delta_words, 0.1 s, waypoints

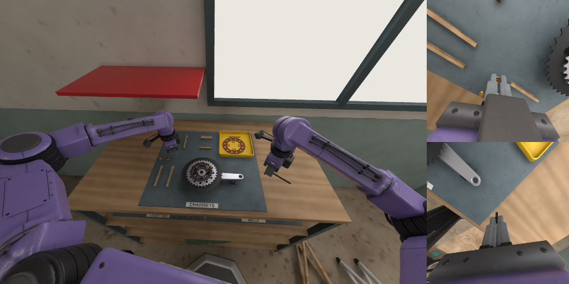R 218 474 301, 0 100 0, 64 0 77, 4. L -195 548 444, 1 100 0, 39 0 -92, 9. Base. Head 13 46. Camera 597, 0 72 70, 100 0 0

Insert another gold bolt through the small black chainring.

R right 0 cw 1 close 4 L right 29 up 33 near 29 ccw 36 close 9 B499500500 E496501
